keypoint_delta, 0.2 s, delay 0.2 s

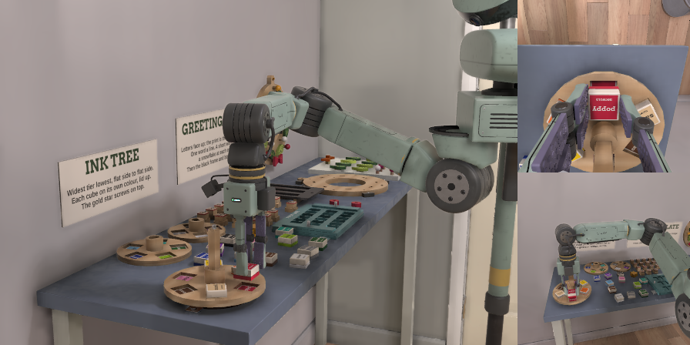R -20 376 1094, 0 100 0, -41 0 -91, 33. Camera 450, 0 19 98, 100 0 0

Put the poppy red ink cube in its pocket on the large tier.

R500518502494500483508500512
